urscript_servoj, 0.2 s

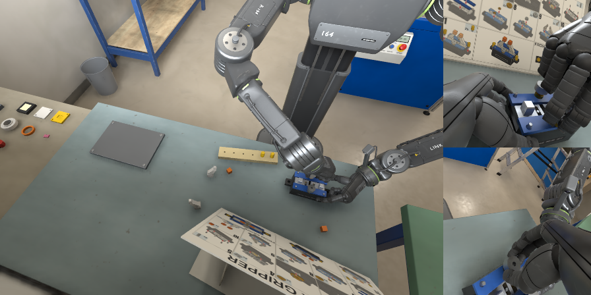R joints 79 21 -100 75 120 -60 -78, 488 -2 62, 1 -1 -100, -47 88 -1, 14, tips 13 26 104, 20 53 105, 5 52 104, -8 33 51, -17 33 46. L joints 51 44 -90 97 -16 -10 147, 511 34 30, 0 -85 -53, -100 0 0, 35, tips 12 -7 104, 12 -72 105, 5 -37 52, -8 -36 47, -19 -35 42. Torso joints 781. Base. Camera 855 -162 677, -52 -17 -84, -30 95 -1
servoj([1.3743, 0.3682, -1.7517, 1.3070, 2.0988, -1.0546, -1.3541]) # right
rq_move(212) # right
set_thumb([0.013, 0.026, 0.104]) # right
set_index([0.020, 0.053, 0.105]) # right
set_middle([0.005, 0.052, 0.104]) # right
set_ring([-0.008, 0.033, 0.051]) # right
set_little([-0.017, 0.033, 0.046]) # right
servoj([0.8907, 0.7730, -1.5717, 1.6930, -0.2860, -0.1779, 2.5703]) # left
rq_move(143) # left
set_thumb([0.012, -0.007, 0.104]) # left
set_index([0.012, -0.072, 0.105]) # left
set_middle([0.005, -0.037, 0.052]) # left
set_ring([-0.008, -0.036, 0.047]) # left
set_little([-0.019, -0.035, 0.042]) # left
set_torso([0.781])
set_base([0.000, 0.000, 0.0000])

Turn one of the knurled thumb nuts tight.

servoj([1.4820, 0.4808, -1.9373, 1.5847, 1.8531, -0.5953, -0.6209]) # right
rq_move(255) # right
set_thumb([0.014, 0.037, 0.101]) # right
set_index([0.019, 0.049, 0.104]) # right
set_middle([0.005, 0.047, 0.103]) # right
set_ring([-0.008, 0.034, 0.050]) # right
set_little([-0.017, 0.033, 0.045]) # right
servoj([0.8806, 0.7685, -1.5638, 1.6816, -0.2925, -0.1710, 2.5707]) # left
rq_move(190) # left
set_thumb([0.013, -0.018, 0.103]) # left
set_index([0.014, -0.061, 0.105]) # left
set_little([-0.018, -0.035, 0.043]) # left
set_torso([0.784])
set_base([0.000, 0.000, 0.0001])
